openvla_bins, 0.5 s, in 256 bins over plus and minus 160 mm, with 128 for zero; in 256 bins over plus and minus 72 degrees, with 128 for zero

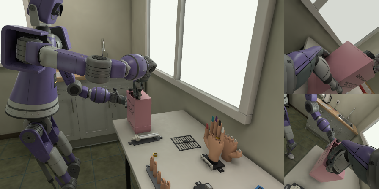R -24 8 1095, 0 95 32, -36 -30 88, 21, tips 15 27 125, 26 63 127, 6 64 126, -10 42 57. L -48 72 1289, 32 39 -86, -95 11 -30, 96, tips 15 14 122, 20 -105 124, 4 -99 126, -13 -99 122. Base. Camera 607, 0 -94 -33

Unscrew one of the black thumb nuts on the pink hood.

127 128 128 128 204 154 84 128 126 128 127 134 127 128 132 128 128 126 134 128 128 128 128 128 128 231 128 128 128 128 128 128 128 128 128 128 128 128 128 128 128
